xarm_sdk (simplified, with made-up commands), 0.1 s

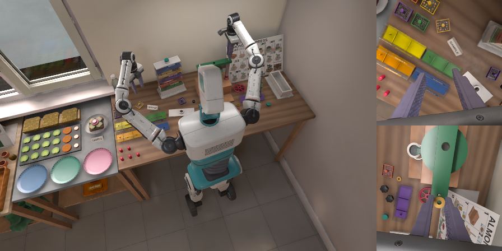R 557 -370 342, 0 0 -100, 99 -13 0, 22. L 539 293 308, 0 0 -100, 56 -83 0, 53. Base. Camera -533 294 1391, 52 -15 -84, -36 -93 -5
right.set_servo_cartesian([557.1, -369.5, 342.3, -179.9, -0.1, 82.6])
right.set_gripper_position(144)
left.set_servo_cartesian([538.8, 293.2, 307.6, -179.9, -0.2, 34.2])
left.set_gripper_position(350)
base.move(0.0, 0.0, 0.0)

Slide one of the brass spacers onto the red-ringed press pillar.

right.set_servo_cartesian([557.0, -369.3, 338.0, -179.9, -0.1, 82.6])
right.set_gripper_position(106)
left.set_servo_cartesian([538.4, 293.1, 307.8, -179.9, -0.2, 34.2])
base.move(-0.1, 0.0, 0.0)
